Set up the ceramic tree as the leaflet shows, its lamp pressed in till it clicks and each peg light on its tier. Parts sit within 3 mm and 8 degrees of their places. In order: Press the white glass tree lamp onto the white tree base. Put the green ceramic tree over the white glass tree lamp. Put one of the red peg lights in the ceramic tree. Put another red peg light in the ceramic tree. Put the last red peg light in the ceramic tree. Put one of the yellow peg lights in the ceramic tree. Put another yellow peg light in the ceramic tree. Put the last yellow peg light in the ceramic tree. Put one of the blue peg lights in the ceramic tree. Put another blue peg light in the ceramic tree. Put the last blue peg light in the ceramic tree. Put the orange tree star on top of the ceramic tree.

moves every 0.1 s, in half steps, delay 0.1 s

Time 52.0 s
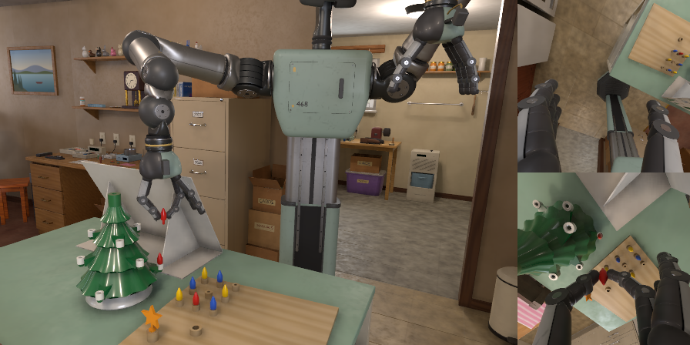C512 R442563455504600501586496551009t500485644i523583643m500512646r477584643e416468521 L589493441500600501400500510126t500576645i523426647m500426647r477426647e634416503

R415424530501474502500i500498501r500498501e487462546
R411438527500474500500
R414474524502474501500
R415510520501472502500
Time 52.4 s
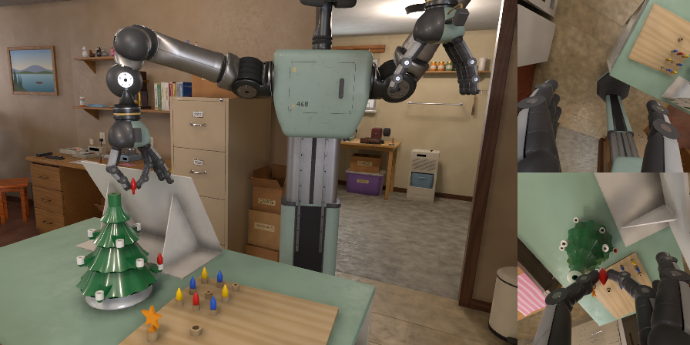C512 R423551461504600502574496567009t500485644i523581644m500512646r477582643e413464531 L589493442500600501400500510126t500576645i523426647m500426647r477426647e634416503

R421552513501474502500
R426580510501474502500
R435590509499476502500
R450586507498482501500e495552488
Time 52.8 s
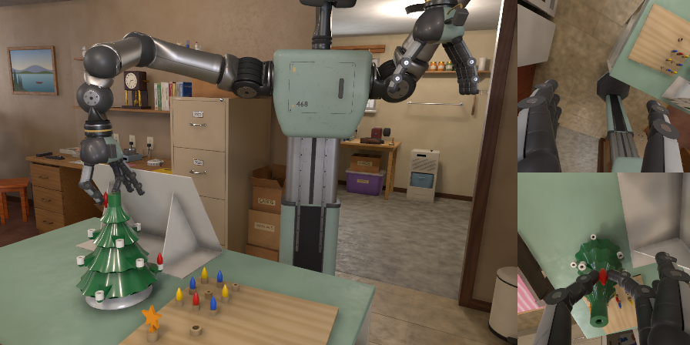C512 R407564463503600504561496579009t500485644i523581644m500512646r477582643e411468531 L589493441500600501400500510126t500576645i523426647m500426647r477426647e634416503

R467570505498488501500e497550489
R481556507499494502500e502534486
R491548502499496502500e502528486
R496544501499496502500e502528486
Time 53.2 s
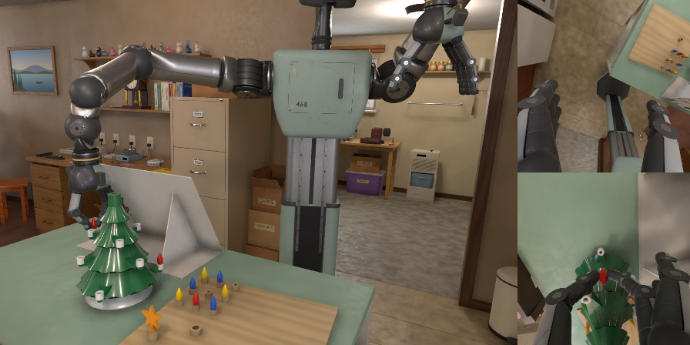C512 R401579464502600504554496584009t500485644i523581644m500512646r477582643e411477529 L589493441500600501400500510126t500576645i523426647m500426647r477426647e634416503

R498544501
R499544502
R499536502e503526488
R501528502e502526492
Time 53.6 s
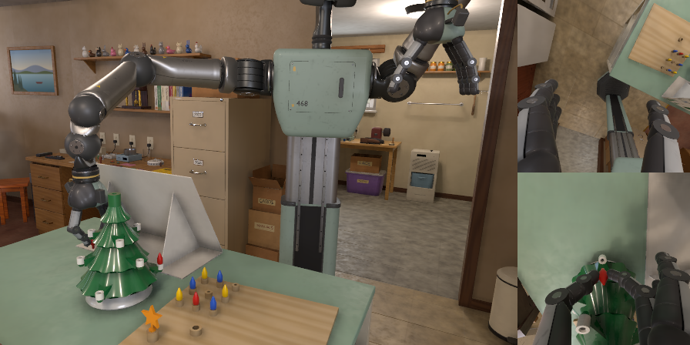C512 R400590463502600504553496585009t500485644i523581644m500512646r477582643e412484526 L589493441500600501400500510126t500576645i523426647m500426647r477426647e634416503

R501514502e502514492
Re502504492
R503496503
hold
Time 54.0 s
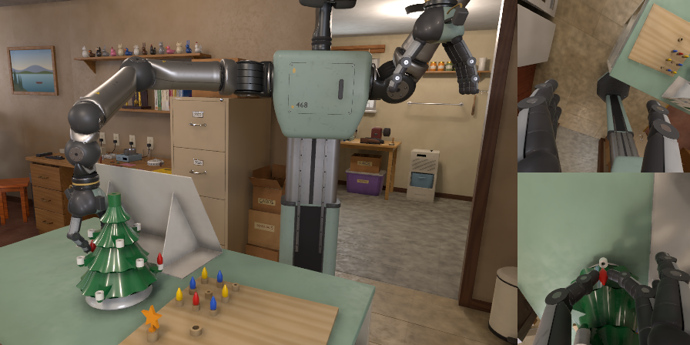C512 R399593464502600503553496585009t500485644i523581644m500512646r477582643e412486526 L589493441500600501400500510126t500576645i523426647m500426647r477426647e634416503

hold
hold
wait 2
R501506502499500496500
R499514502498500493500
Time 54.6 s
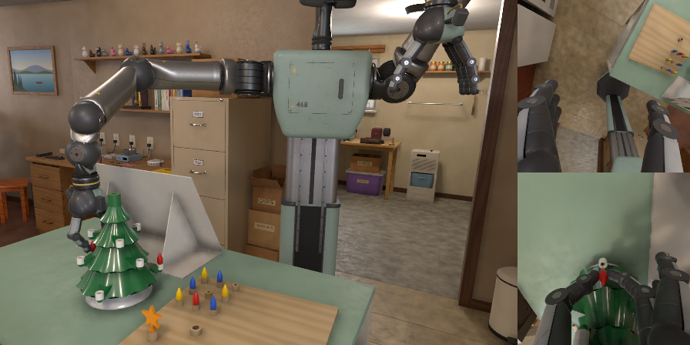C512 R399593464502600503553496585009t500485644i523581644m500512646r477582643e412486526 L589493441500600501400500510126t500576645i523426647m500426647r477426647e634416503

R499518502499500496500
R501520502t500506498m500490496r500499500
R503518503t500502499m500497499
R503514503t500499500m500501500r500501500
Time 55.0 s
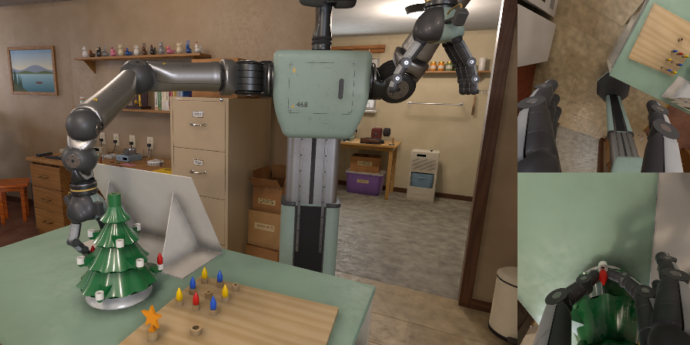C512 R399597464505600503553495585009t500485644i523581644m500512646r477582644e412488525 L589493441500600501400500510126t500576645i523426647m500426647r477426647e634416503

Rr500501500
R501500502t500499500
Rt500499500m500501500
Rt500497500m500503500
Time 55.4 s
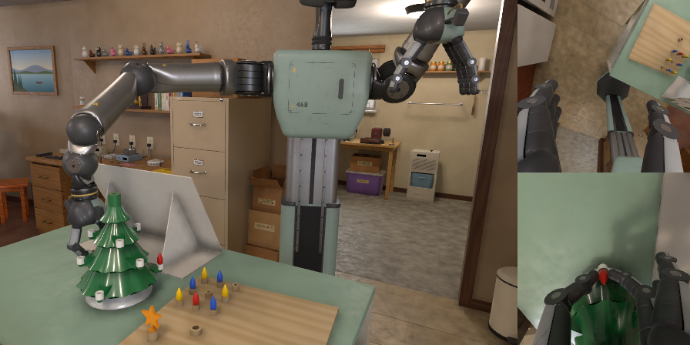C512 R399599464505600503553495585012t500484645i523581644m500513647r477583644e413489525 L589493441500600501400500510126t500576645i523426647m500426647r477426647e634416503

Rt500493500i500507496m500508500r500507496
Ri500512492r500511493
Rt500496500i500513492r500511493
R504496501i500513491r500509493
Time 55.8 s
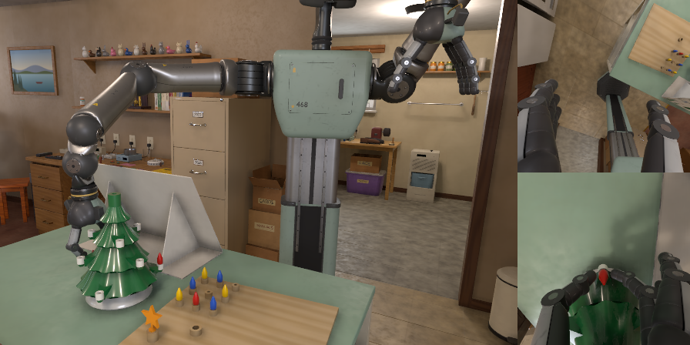C512 R399600464505600503553495585024t500478645i523589640m500520647r477590639e413489525 L589493441500600501400500510126t500576645i523426647m500426647r477426647e634416503

R504486501i500510492r500508494
R504470501i500507494r500504497
R504446501r500505496
R506424502r500504496
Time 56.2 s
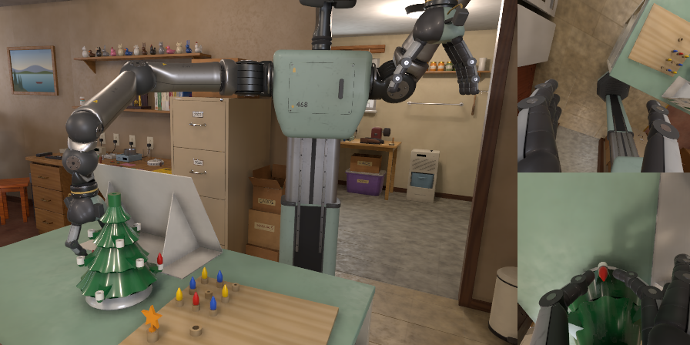C512 R399597464505600503553495585026t500477645i523600632m500521647r477597634e412488525 L589493441500600501400500510126t500576645i523426647m500426647r477426647e634416503

R514406496500502500500r500504496
R524400490501504498500i500501499r500504496e502460501
R535394481500506500500r500502498
R543392475502508501500
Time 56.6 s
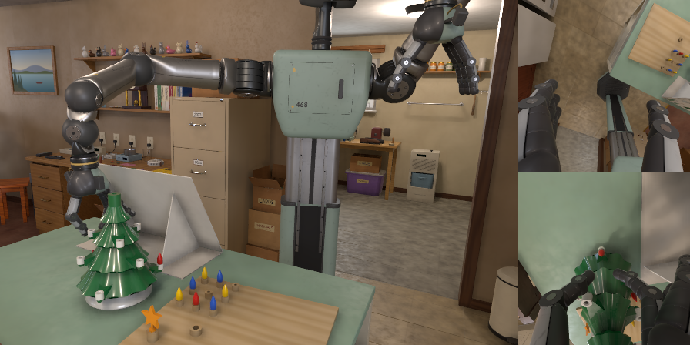C512 R403575462506600502555495584027t500477645i523602629m500522647r477598633e411478529 L589493442500600501400500510126t500576645i523426647m500426647r477426647e634416503

R552390469502508501500e518446474
R559396467502508501500r500505495e526432468
R566418467500506500500e531432463
R572448466
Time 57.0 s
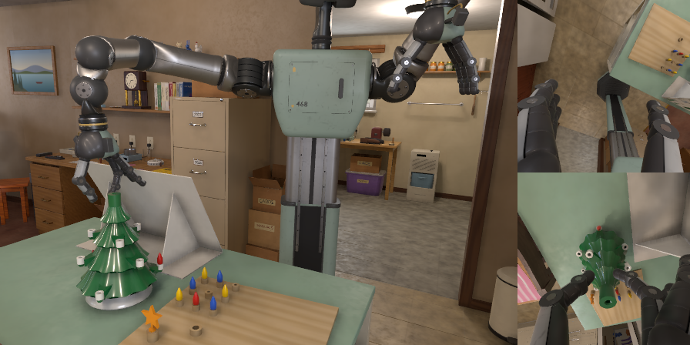C512 R414553454505600502560495580027t500477645i523602629m500522647r477597634e415465525 L589493441500600501400500510126t500576645i523426647m500426647r477426647e634416503

R581488465501498502500
R586528466501494502500
R585558466500490500500
R586576468500488500500
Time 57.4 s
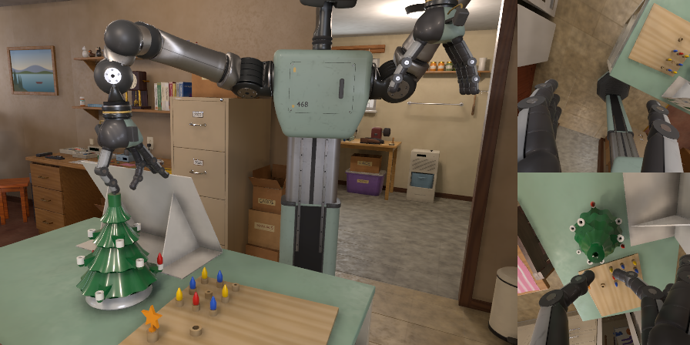C512 R429551448504600503559496581027t500477645i523602629m500522647r477598633e419464518 L589493441500600501400500510126t500576645i523426647m500426647r477426647e634416503

R581580471499488502500
R583582471498488501500
R583584471498486499500
R580584473498486499500
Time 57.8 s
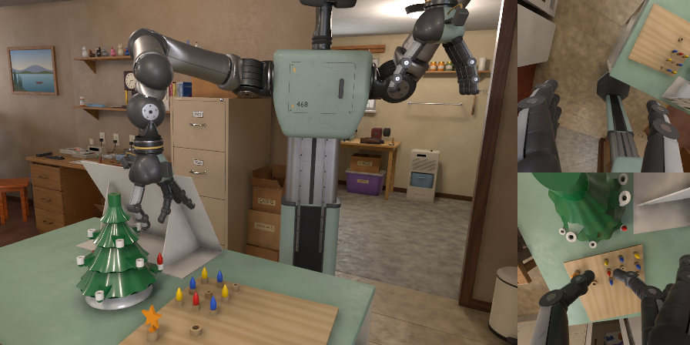C512 R447570440503600503551496586027t500477645i523602629m500522647r477598633e427471505 L589493441500600501400500510126t500576645i523426647m500426647r477426647e634416503

R578580472498488501500
R574574475499490502500
R557566481499492502500
R537554488498494499500
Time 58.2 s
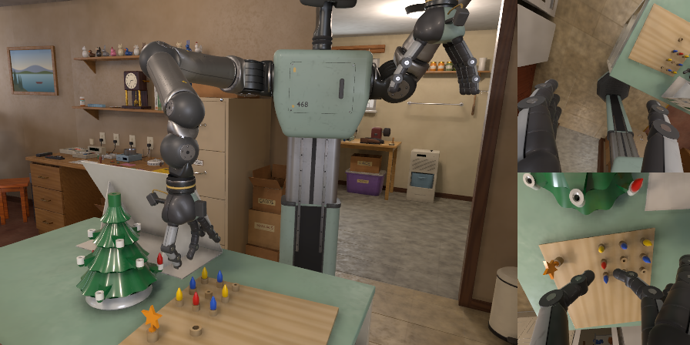C512 R466590433501600504542496591027t500477645i523602629m500522647r477598633e441483491 L589493441500600501400500510126t500576645i523426647m500426647r477426647e634416503

R516540496498496499500
R506530502
R499514502
hold
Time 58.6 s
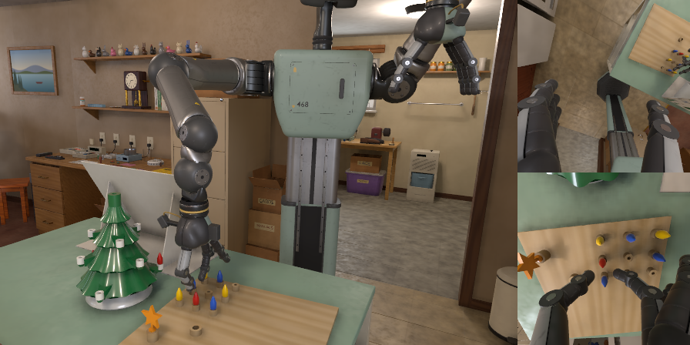C512 R469598432501600504540496592027t500477645i523602629m500522647r477598633e443487489 L589493441500600501400500510126t500576645i523426647m500426647r477426647e634416503

R501498502
hold
hold
hold
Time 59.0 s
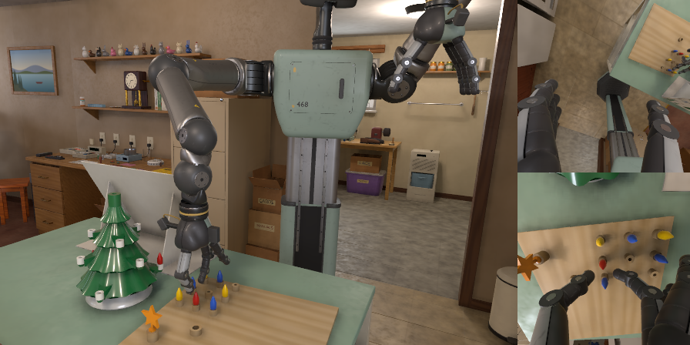C512 R469599432501600503540496592027t500477645i523602629m500522647r477598633e443487489 L589493441500600501400500510126t500576645i523426647m500426647r477426647e634416503

hold
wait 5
R499508502t500502500m500497500
R499520502t500503499i500499501m500494498r500504496
R499530504t500501500i500501500m500498500r500505496
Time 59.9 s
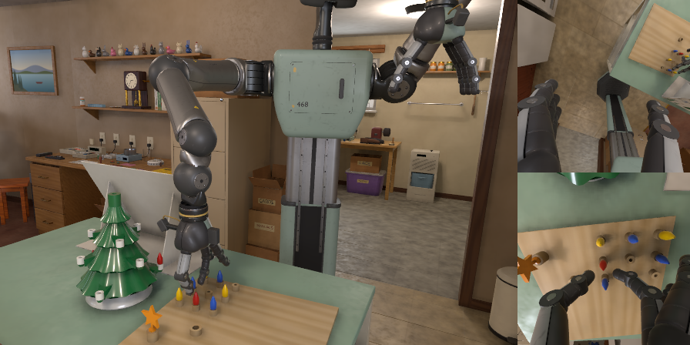C512 R469601432501600503540496592023t500478645i523602629m500519647r477598633e444489489 L589493441500600501400500510126t500576645i523426647m500426647r477426647e634416503

R499534502t500501500i500500501m500497499
R501530502t500504499i500497503m500494498r500502498
R501520502t500502500i500499500m500498500r500503497
R499510504t500504500i500501499m500497501
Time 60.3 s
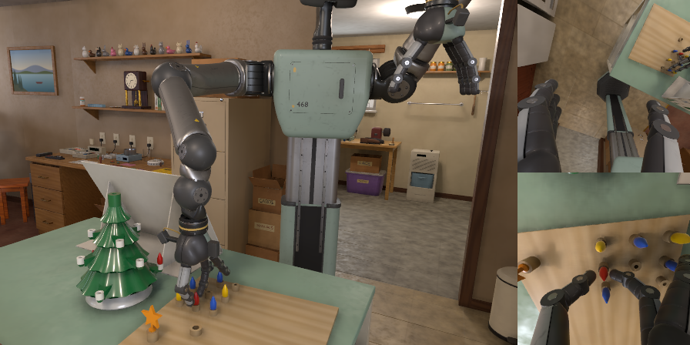C512 R469607432502600503540496592017t500480644i523601630m500515645r477599632e445492488 L589493441500600501400500510126t500576645i523426647m500426647r477426647e634416503

Rt500503501
R501498502t500504501m500496501
Rt500504500m500495500
R501496502t500505500m500495500
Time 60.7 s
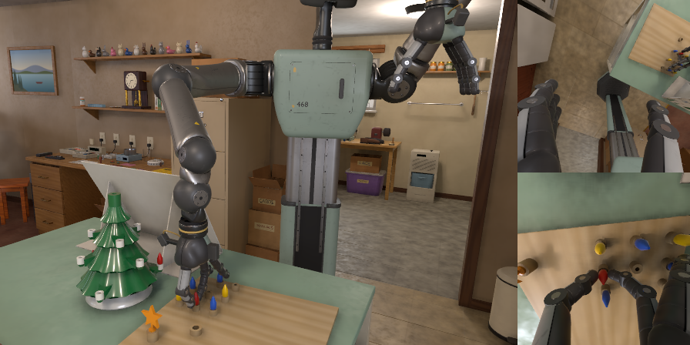C512 R469608432501600503540496592012t500483645i523600631m500513647r477599632e445493488 L589493441500600501400500510126t500576645i523426647m500426647r477426647e634416503

R501488502t500502499i500502498m500496498r500503497
R499478502t500505498i500500499m500491496r500501499e503484497
R499470502t500508496i500496503m500486493r500497502
R501464502i500494505m500487494r500495504
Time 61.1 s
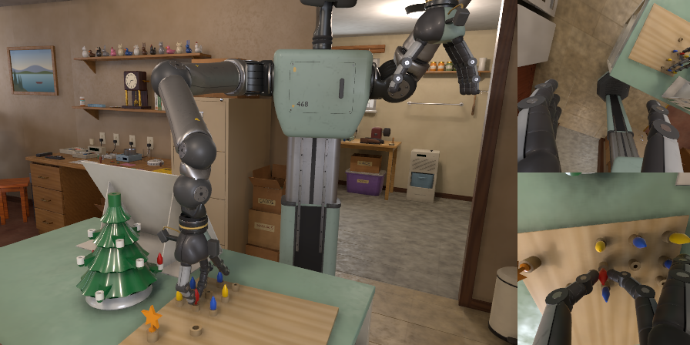C512 R469605432501600503540497592009t500484645i523599633m500512647r477598633e445491488 L589493441500600501400500510126t500576645i523426647m500426647r477426647e634416503

R501450502500498500500t500509497i500495504r500494504
R498434499500496500500i500496503m500487495r500496503
R490422493500488500500
R479412486500476500500i500497502
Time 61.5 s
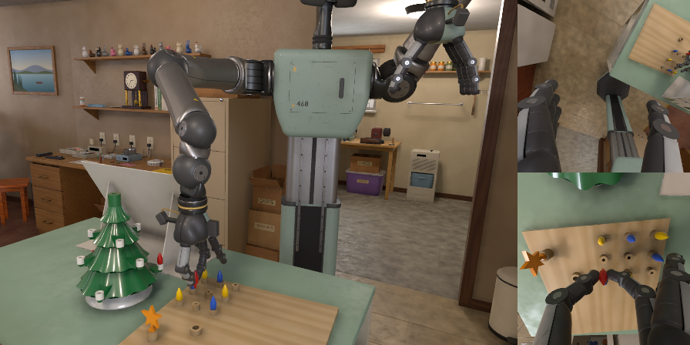C512 R468593431501600503537497593008t500485645i523592638m500511646r477589640e442485489 L589493441500600501400500510126t500576645i523426647m500426647r477426647e634416503

R464410471502456501500
R449418459502438501500r500499500
R436426449500422500500
R427442448499412502500i500498501e551468475
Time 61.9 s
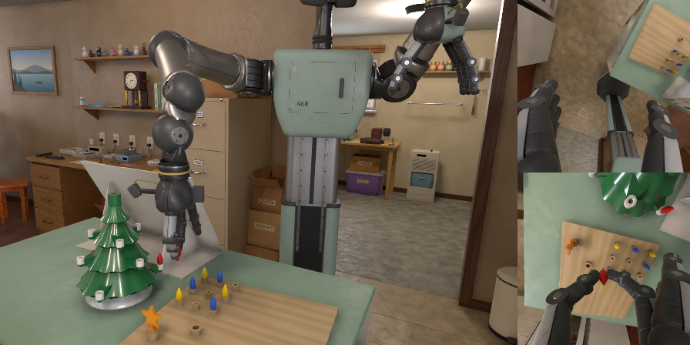C512 R459575424500600504500496600008t500485645i523589640m500512647r477588641e444473489 L589493441500600501400500510126t500576645i523426647m500426647r477426647e634416503

R422466459499408502500e544488477
R422488474499408502500e526518482
R417516493499406502500i500497502e503546490
R416542511499408502500e485560500
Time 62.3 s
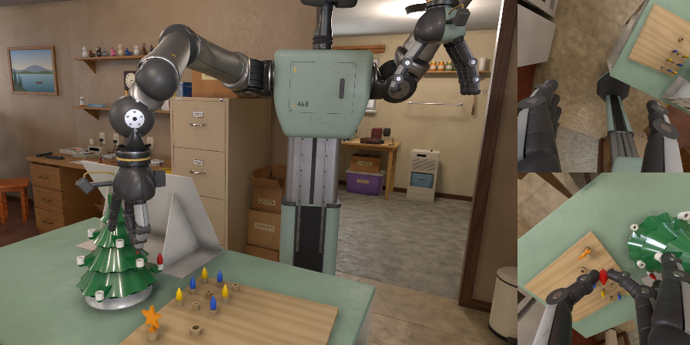C512 R439571415498600502429497570008t500485645i523587641m500512647r477584643e450473486 L589493441500600501400500510126t500576645i523426647m500426647r477426647e634416503

R418558525499412502500e475564507
R427562529500420500500i500499500e479556509 Le493502494
R440556529501434502500i500501499e486542506
R458542523499452502500i500500499
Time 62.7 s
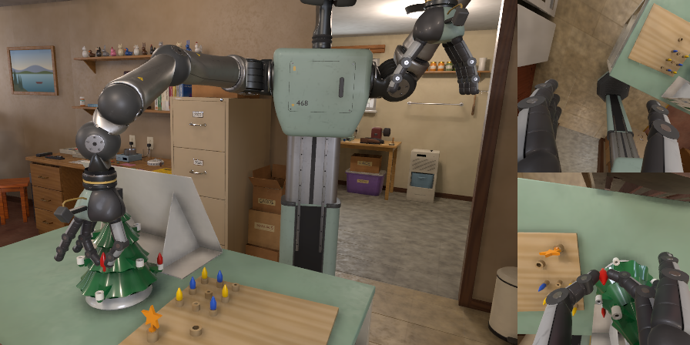C512 R424583419497600501403497523008t500485645i523584643m500512647r477584643e445482488 L589493441500600501400500510126t500576645i523426647m500426647r477426647e635415503

R475530528498470499500i500498501
R491528539500486500500i500496502
R499524533i500495502
R503522518
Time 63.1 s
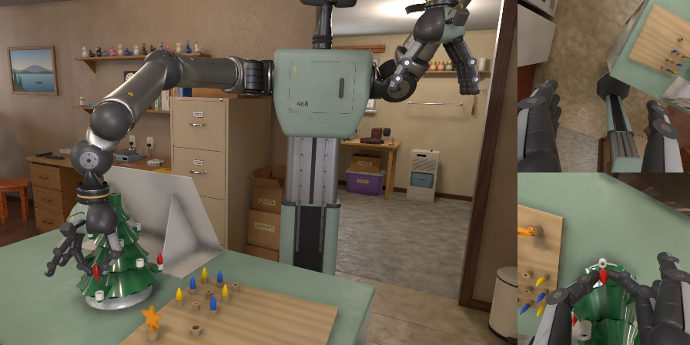C512 R419590425497600501400497504008t500485645i523582643m500512647r477584643e439485492 L589493441500600501400500510126t500576645i523426647m500426647r477426647e634416503

R504514507
R503504503i500498501
hold
hold
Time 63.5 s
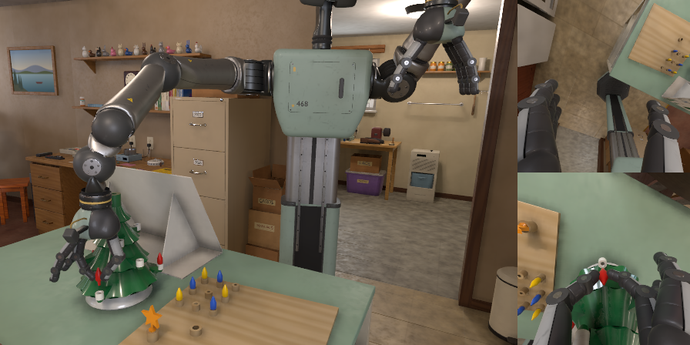C512 R419593427497600501400497504008t500485645i523578645m500512647r477584643e437486493 L589493441500600501400500510126t500576645i523426647m500426647r477426647e634416503

hold
hold
hold
R503496503
hold
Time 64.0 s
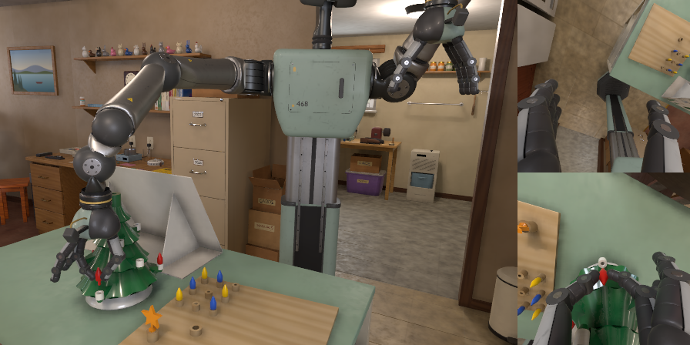C512 R419593427497600500400497504008t500485645i523577645m500512647r477584643e437486493 L589493441500600501400500510126t500576645i523426647m500426647r477426647e634416503

hold
hold
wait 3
R501506502502498501500
R500516500506498502500
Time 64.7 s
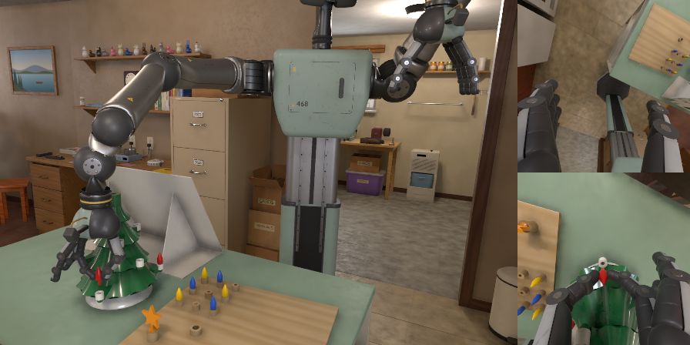C512 R419593427497600501400497504008t500485645i523577645m500512647r477584643e437486493 L589493441500600501400500510126t500576645i523426647m500426647r477426647e634416503

R502520499
R504518499t500506498m500490496r500504497
R501516502t500502499m500496499r500501499
R501514504t500499500m500501500r500501500
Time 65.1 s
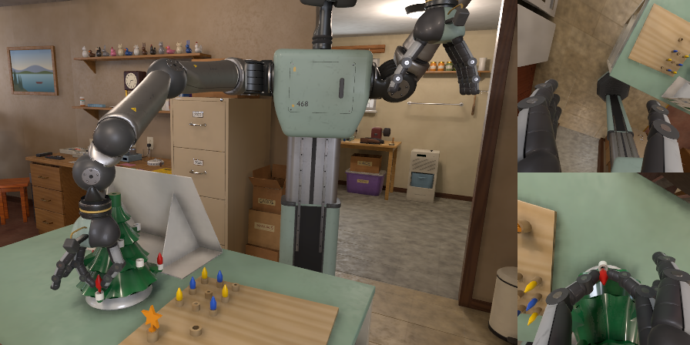C512 R419597426496600503400496503009t500485645i523577645m500512647r477583643e442490490 L589493441500600501400500510126t500576645i523426647m500426647r477426647e634416503

R503508505
Rt500499500m500501500
Rt500499500
Rt500497500i500505498m500504500r500504498
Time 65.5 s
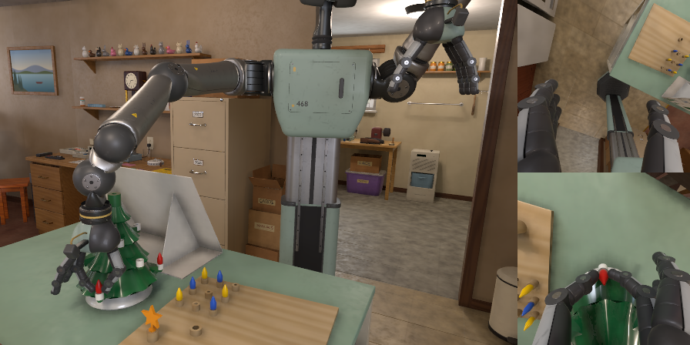C512 R419600426496600503400496503012t500484645i523577645m500514647r477584643e443492490 L589493441500600501400500510126t500576645i523426647m500426647r477426647e634416503

Rt500493500i500511494m500507500r500508495
Ri500514492m500507500r500509494
Ri500515491r500512491
Ri500514490r500509493
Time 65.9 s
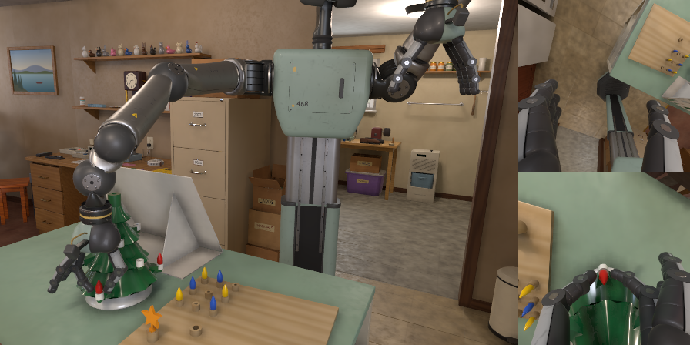C512 R419600426496600503400496503022t500479645i523587641m500519647r477590639e443492490 L589493441500600501400500510126t500576645i523426647m500426647r477426647e634416503

R501494504i500510492r500504496
R501484504r500504497
R505470504i500502498r500507494
R514456502500498500500i500505496
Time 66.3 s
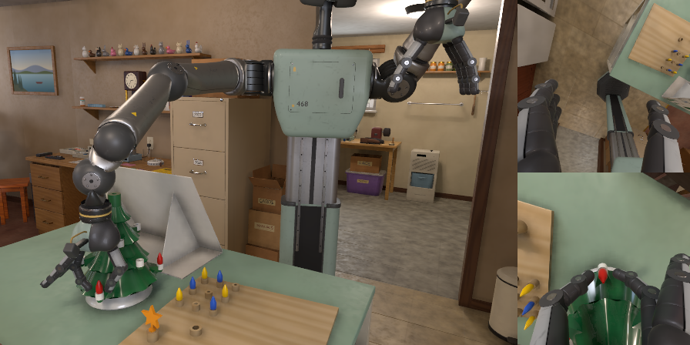C512 R419598426496600503400496503027t500477645i523598634m500521647r477596635e441489490 L589493441500600501400500510126t500576645i523426647m500426647r477426647e634416503

R527450501500496500500r500504496
R555454497499490502500r500502498
R585464493500484500500
R608470491500480500500i500502498
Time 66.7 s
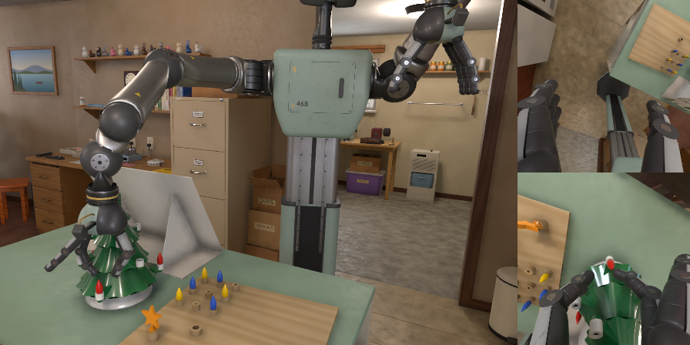C512 R425589425495600502400495499027t500477645i523601631m500521647r477602630e440482491 L589493441500600501400500510126t500576645i523426647m500426647r477426647e634416503

R621470493500482500500
R614476507500494500500i500502498
R601486526500512500500
R581500552499536498500
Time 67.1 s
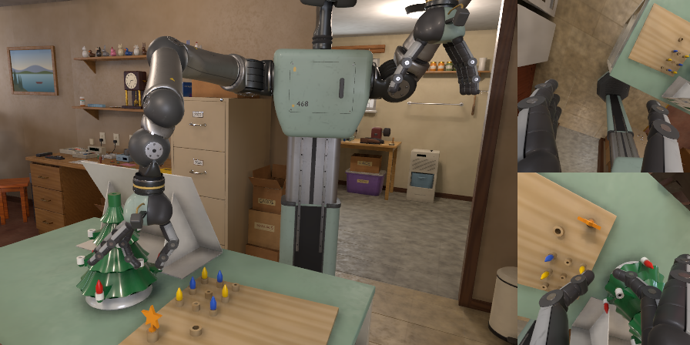C512 R449583424495600502401495489027t500477645i523601631m500521647r477603629e443476490 L589493441500600501400500510126t500576645i523426647m500426647r477426647e634416503

R562512576499556498500
R541524597499574498500
R535532612499590498500
R529532604498586499500
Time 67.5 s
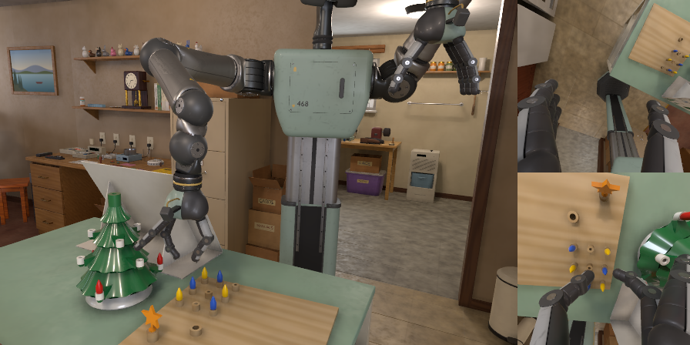C512 R464586439496600502404496528027t500477645i523601631m500521647r477603629e435478496 L589493441500600501400500510126t500576645i523426647m500426647r477426647e634416503

R524528590498574499500e468524533 Le493502496
R520528568498556499500
R514530546500538500500
R507530525500522500500
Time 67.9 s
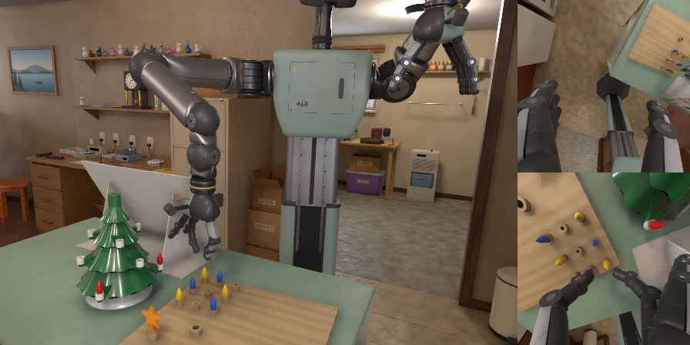C512 R469592459497600502433497574027t500477645i523601631m500521647r477603629e426484504 L589493442500600501400500510126t500576645i523426647m500426647r477426647e634416503

R504528509
R501516502
hold
hold
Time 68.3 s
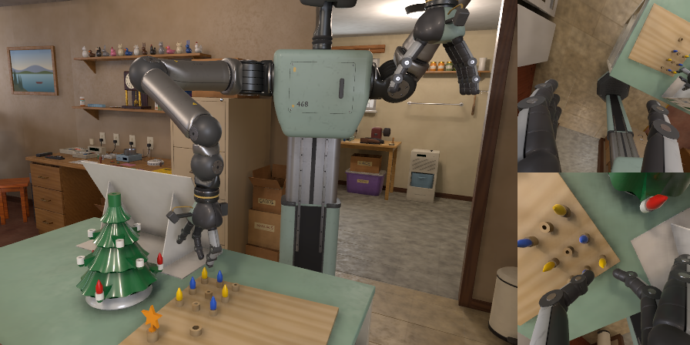C512 R470598462497600503441496580027t500477645i523601631m500521647r477603629e426487504 L589493441500600501400500510126t500576645i523426647m500426647r477426647e634416503

hold
hold
hold
hold
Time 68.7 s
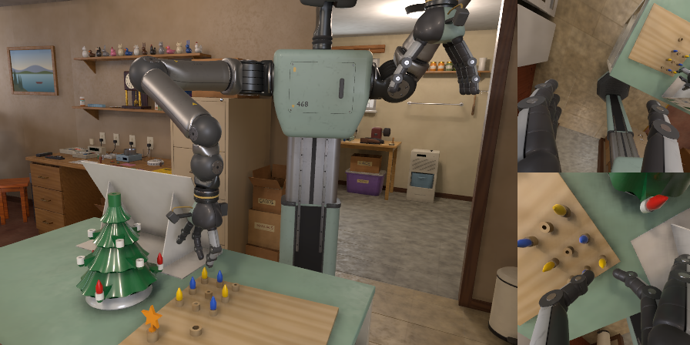C512 R470598462497600503441496580027t500477645i523601631m500521647r477603629e426487504 L589493441500600501400500510126t500576645i523426647m500426647r477426647e634416503

hold
hold
R499500502
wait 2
R502498501
hold
R501500502t500502500i500502498m500497500
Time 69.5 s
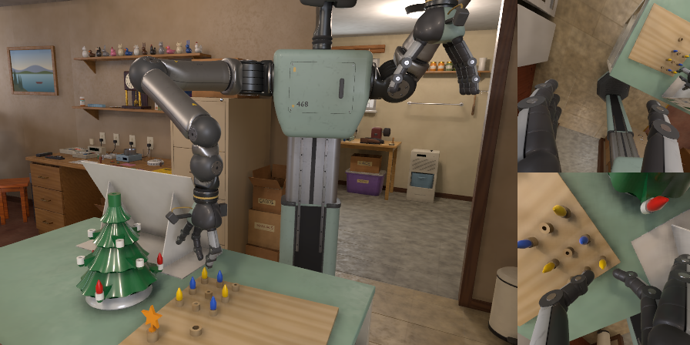C512 R469599461498600503440496580027t500477645i523601631m500521647r477603629e426488504 L589493441500600501400500510126t500576645i523426647m500426647r477426647e634416503

R501508502t500503499m500495498r500499500
R500518500t500506498i500499500m500490497r500496503
R500530500t500501500i500502498m500499500r500501500
R501536502t500501500m500501501
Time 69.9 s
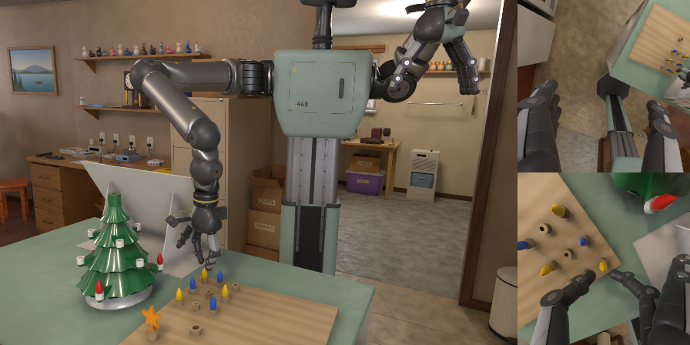C512 R469602461498600503441497580017t500480644i523598633m500515645r477600631e427489503 L589493441500600501400500510126t500576645i523426647m500426647r477426647e634416503

R501530502500500500500t500503501m500499501
R501520502m500496500
R499508502t500504500m500495500
Rt500505500m500495500
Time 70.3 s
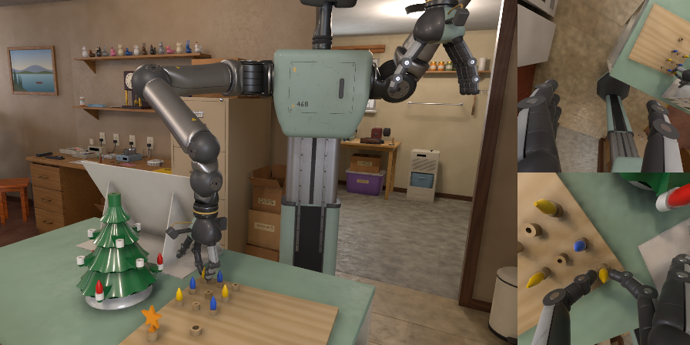C512 R469608461498600503441496580014t500482645i523599632m500514646r477603629e428492502 L589493441500600501400500510126t500576645i523426647m500426647r477426647e634416503

R501498502t500505500m500498500
Rt500501500m500498499
Rt500504498i500502498m500492497r500497503
R501488502t500506497i500498501m500487494r500494505
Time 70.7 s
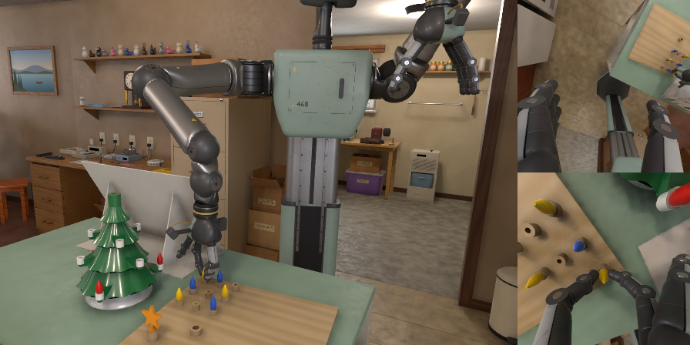C512 R469608461498600503441496580011t500484645i523599632m500513647r477603629e428493502 L589493441500600501400500510126t500576645i523426647m500426647r477426647e634416503

R501478502t500508496i500495504m500486494r500494505
R501470502t500508497i500494504r500494505
R499462502i500496503r500494505
R494448498500504500500i500498501r500494505
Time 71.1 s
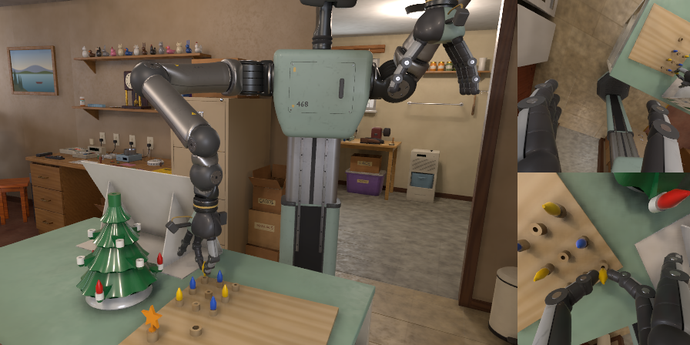C512 R469603461498600503441496580009t500485645i523590639m500511646r477596635e427491503 L589493441500600501400500510126t500576645i523426647m500426647r477426647e634416503

R482434491500508500500r500493505
R460424480500518500500e487458517
R438416470500526500500i500502499
R426416467500532500500
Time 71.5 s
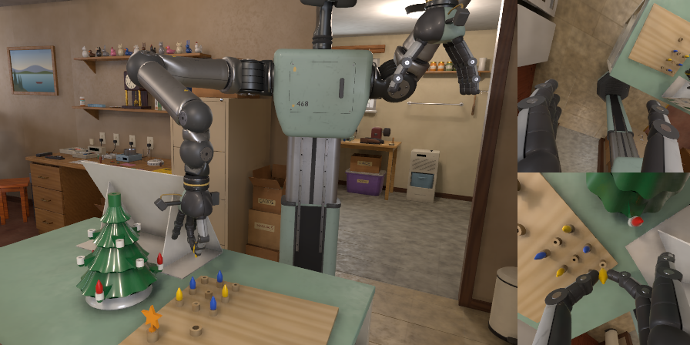C512 R462588458498600503449497586009t500485645i523585642m500511646r477589640e424483507 L589493441500600501400500510126t500576645i523426647m500426647r477426647e634416503

R421414463500534500500r500498501e491456518
R420410461500534500500e499448510
R420410461502534501500e508446502
R424412462502534501500t500508497r500497502e514450496
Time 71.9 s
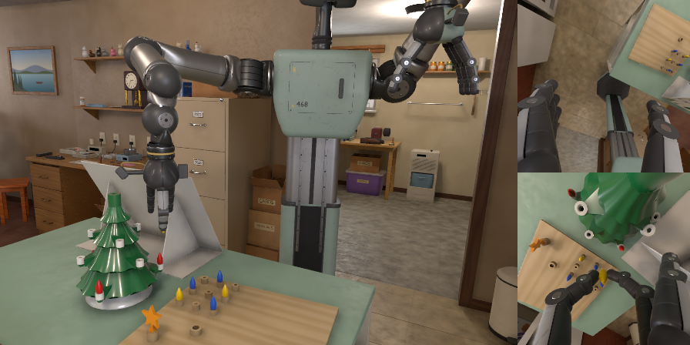C512 R445569449499600503473497596009t500485645i523588640m500511646r477587641e421474512 L589493441500600501400500510126t500576645i523426647m500426647r477426647e634416503

R423414464500530500500e518460488
R420426467500522500500e523460484
R422450476r500499500e527468478
R419476485499486502500
